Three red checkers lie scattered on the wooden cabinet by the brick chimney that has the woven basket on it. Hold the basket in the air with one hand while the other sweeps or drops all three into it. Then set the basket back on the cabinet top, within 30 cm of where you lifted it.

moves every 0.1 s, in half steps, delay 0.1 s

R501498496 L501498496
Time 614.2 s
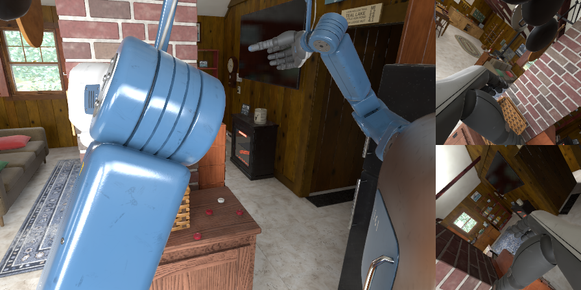C519 R541496508417522551554508584136t521485675i530648677m506649678r482650673l460647646e647553495 L469516367517521596598502482136t521515675i530352677m506351678r482350673l460353646e462608267

Ri499500500m500497500
Ri497500500m500473498r500485502l500497502
R503496495i494500500m501438479r501441491l502469509
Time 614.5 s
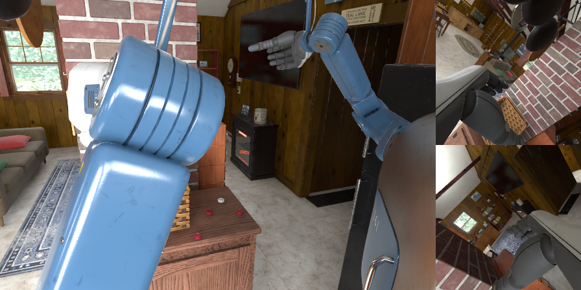C519 R541497508417522551554508584136t521485675i530648677m506648678r482650673l460647646e647553495 L469516367517521596598502482136t521515675i530352677m506351678r482350673l460353646e462608267

Ri493500499m502425446r502417458l509424494
Rm503448440r503433425l510416453
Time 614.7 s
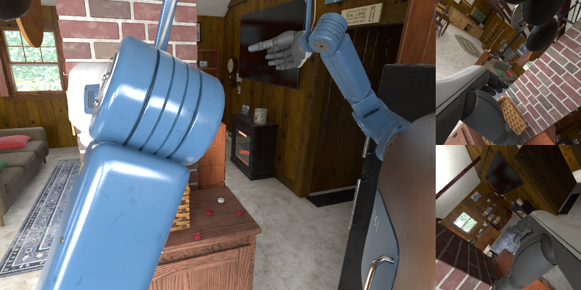C519 R541497508417523551554508584125t521485675i526648677m506613672r482623674l461636651e647553495 L469516367517521596598502482136t521515675i530352677m506351678r482350673l460353646e462608267

Rm502480460r502472437l506450436
Rl501488453
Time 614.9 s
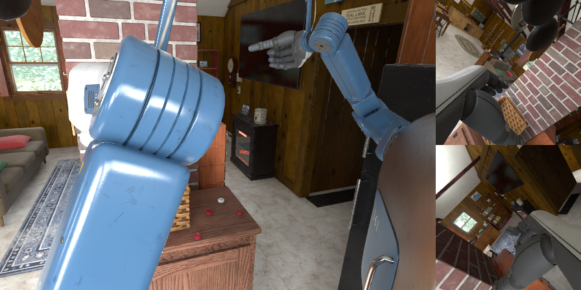C519 R541496508417523551554508584099t521484675i522644678m508566626r484561626l468566635e647553495 L469516367517521596598502482136t521515675i530352677m506351678r482350673l460353646e462608267

Rm500499492r501500493l500502481
Ri500501500m500500494r500500497l501501494
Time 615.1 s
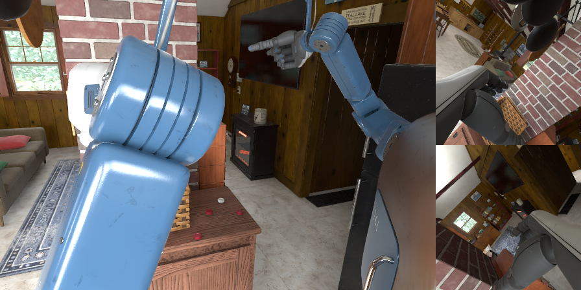C519 R541496508417522551554508584097t521484675i522643678m509562612r485557597l469554592e647553495 L469516367517521596598502482136t521515675i530352677m506351678r482350673l460353646e462608267

R498510500500498498500t500503501i500498500l501501496 L497504505t500497501i500503501m500504500r500504500l500503501
R491528506499496496500t500507501i500494500 L487512517498498498500t500493501i500507501m500507500r500507500l500505503
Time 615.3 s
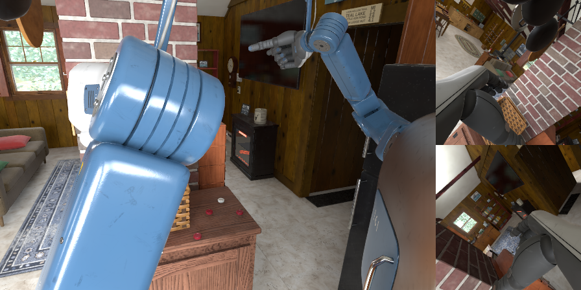C519 R541496508417522551554508584097t521484675i522643678m509562607r486557595l469555587e647553495 L469516367517521596598502482136t521515675i530352677m506351678r482350673l460353646e462608267

R482550513501494492500t500510501i500492500 L473522533495498497500t500490501i500510501m500510500r500510500l500506504
R475566519500492488500t500510501i500491500 L462530547493498495500t500490500i500510500m500510500r500510500l500506503
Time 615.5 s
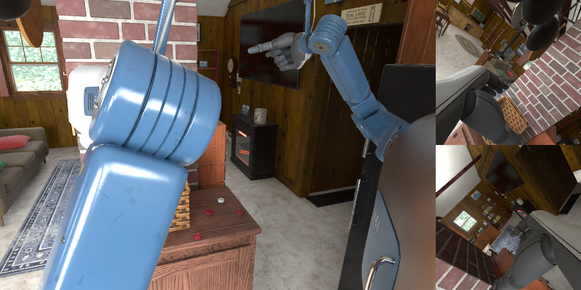C519 R540499509417524550553508585092t522488676i522640678m509562606r486557594l470555585e646557495 L467518369517522596598501483135t521512676i530356678m506355678r482354673l460356647e462609268

R471580519500490486500t500510500i500491500 L455536555493496495500t500490500i500509500m500510500r500510500l501506503
R473582517499490484500t500510500i500490500e492580489 L453536555491494494500t500490500i500509500m500510500r500510500
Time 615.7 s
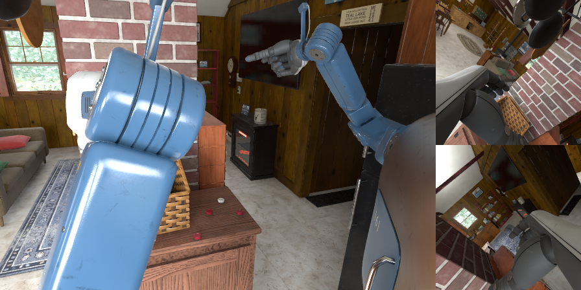C519 R537507511416528547551505586082t522495677i522634678m509562606r486557593l470555585e644565495 L463521374517524596599499483121t522504677i530363678m506362678r482361673l460361650e463610269

R476582512499490484500t499510500i499490500e495572485 L455536555491494494500t500490500i500510500m500511500r500510500l500505502
R479580508497488484500t499510500i499490500e499568482 L457534554491494494500t500490500i500510500m500511500r500511500l500506503
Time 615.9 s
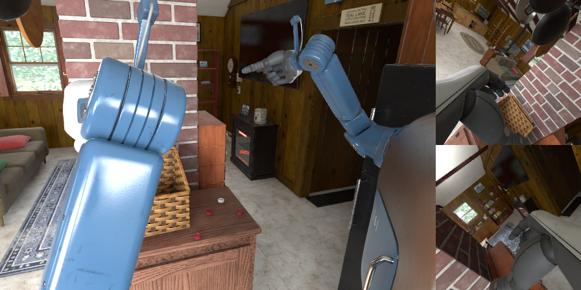C519 R534516514416533544547503588071t522502677i522627678m509562606r486557593l470555585e643574494 L458525381516527595599496485108t522498677i530369678m506369678r482368673l461363651e463610271

R481584505497486482500t500511500i500490500e504568479 L455534555491494494500t500489500i500510500m500511500r500511500l500507503
R482584503499486482500t500510500i500489494e508560476 L453532557489494494500t500489500i500510500m500510500r500510500l500508502
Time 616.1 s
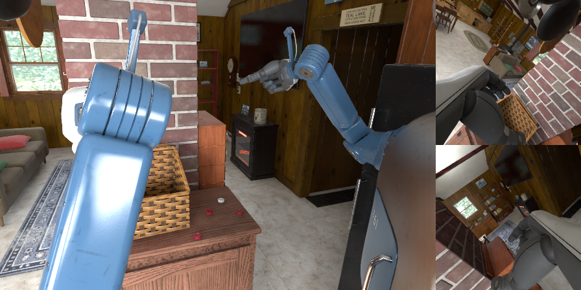C519 R531525515417538540544501590062t521508677i521620678m509562606r486557593l470555585e642581492 L453530387515530594599493486094t522491677i530376678m506376678r482375673l460367653e463610274

R482586501499488482500t500509499i500489488 L453534557489494494500t500490500i500510500m500510500r500510500l500509501
R484586499498488480500t500508494i501491483 L453534557488492492500t500490500i500511500m500510500r500510500l500509500
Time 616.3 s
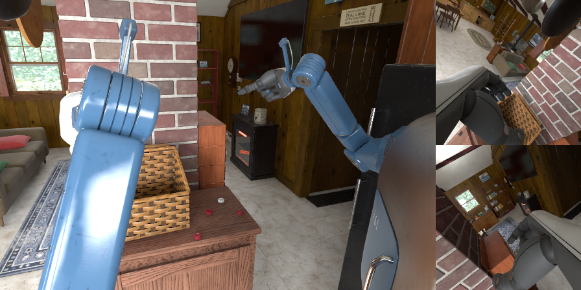C519 R529535515418544535539498592051t521515677i521612676m509562606r486557593l470555584e643588490 L448533394515533593599490488080t522484677i530383678m506383678r482382673l461373655e463609277

R485586495498486480500t501510486i501497491 L453534557488492492500t500492500i500505500m500505500r500505500l500509500
R486584490498484480500t501508484i501497491e518536476 L453532557489494494500t500498500i500504500m500504500r500504500l500509500e489474530
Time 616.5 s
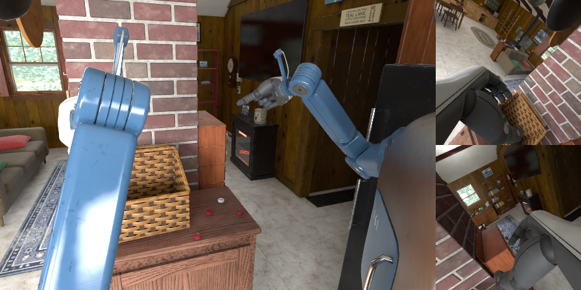C519 R527545515420550531534496594041t521521675i522604665m509562606r486557593l470555584e644594487 L443538400514537592599487490067t521478677i530390678m506390678r482389673l461379655e463608281

R490586488497486480500t500503491i501497495e522530478 L453532557489494494500t500498500e479458510
R493584485496486478500t501503491e520526478 L453530555488492492500t500498500i500504500l500505500e478456516
